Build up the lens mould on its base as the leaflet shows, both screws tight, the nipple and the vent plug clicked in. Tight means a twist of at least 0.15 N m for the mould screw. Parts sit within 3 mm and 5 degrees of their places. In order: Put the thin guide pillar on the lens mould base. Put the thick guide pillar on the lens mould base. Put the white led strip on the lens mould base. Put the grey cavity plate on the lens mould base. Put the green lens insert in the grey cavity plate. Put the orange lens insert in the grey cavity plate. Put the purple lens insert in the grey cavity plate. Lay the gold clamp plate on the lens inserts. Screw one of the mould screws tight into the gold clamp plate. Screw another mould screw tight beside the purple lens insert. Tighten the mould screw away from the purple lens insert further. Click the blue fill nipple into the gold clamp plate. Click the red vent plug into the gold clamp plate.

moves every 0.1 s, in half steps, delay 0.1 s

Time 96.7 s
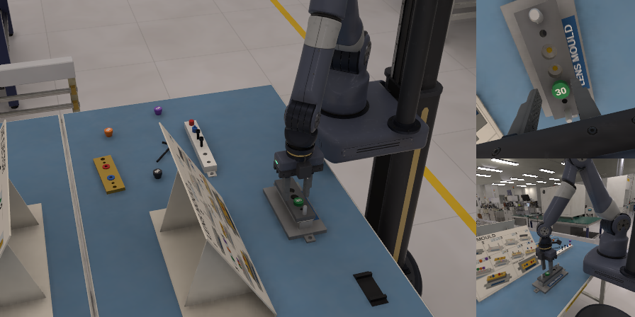C536 R536762577500600500596500529042e553630616

R415496560
R413502561
R411502562
R411502562
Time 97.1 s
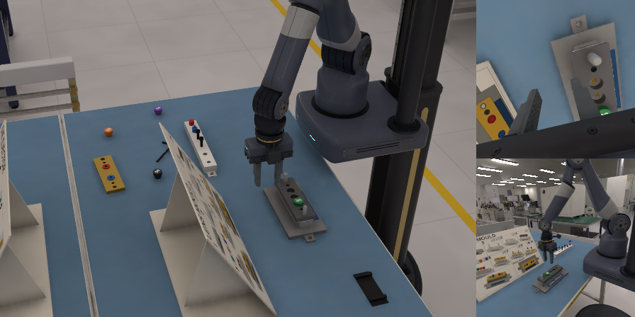C536 R518761590500600500596500529042e543630623

R413502561
R413502561
R413504561
R413504561
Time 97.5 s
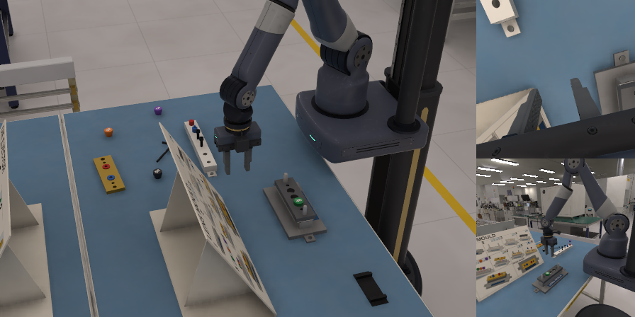C536 R499762603500600500596500529042e533632630

R410502560
R413502561501498502500
R415502560
R413502561
